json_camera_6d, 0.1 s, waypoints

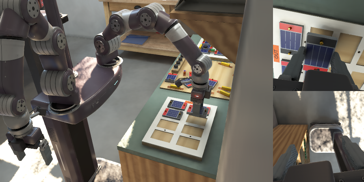R -338 222 835, 8 82 56, -97 -7 24, 94. L 268 79 1097, 8 80 59, -42 57 -71, 55. Base. Camera 782, -7 -83 -56
{"right": {"position": [-0.338, 0.222, 0.835], "rotation": [-0.237, 0.562, -0.792, -0.969, -0.074, 0.238], "gripper": 0.094}, "left": {"position": [0.268, 0.079, 1.097], "rotation": [0.906, 0.185, -0.382, -0.416, 0.566, -0.712], "gripper": 0.055}, "base": [0.000, 0.000, 0.000]}

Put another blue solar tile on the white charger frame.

{"right": {"position": [-0.338, 0.221, 0.835], "rotation": [-0.224, 0.560, -0.798, -0.972, -0.068, 0.225], "gripper": 0.094}, "left": {"position": [0.269, 0.086, 1.103], "rotation": [0.906, 0.184, -0.382, -0.415, 0.566, -0.712], "gripper": 0.040}, "base": [0.000, -0.001, 0.000]}
